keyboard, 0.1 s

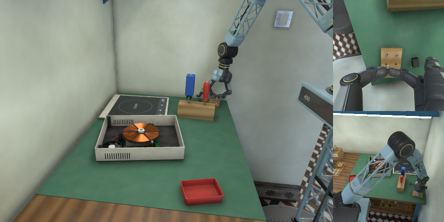R 319 504 1277, -8 100 2, -95 -8 31, 1, tips 0 -14 158, 30 105 172, 0 10 160, -30 95 176. Base. Camera 557, 2 43 90, 100 -4 0

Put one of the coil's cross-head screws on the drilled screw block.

> f1 l1 x1
